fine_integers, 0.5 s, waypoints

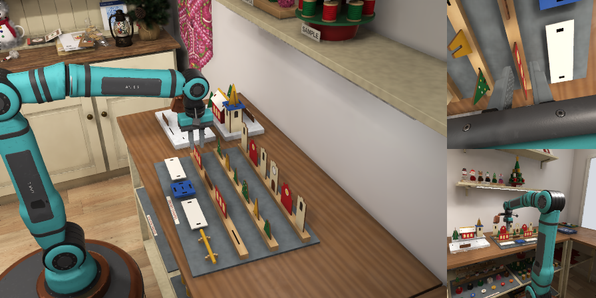R 535 -162 127, 0 1 -100, -95 33 0, 23. Base. Camera -140 -1181 893, 51 66 -54, 78 -62 -2
53528,-16178,12705,-18200,25522,142,2280,0,0,0

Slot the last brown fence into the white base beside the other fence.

51198,-25478,8603,-18085,25700,88,2280,-17,-15,-1
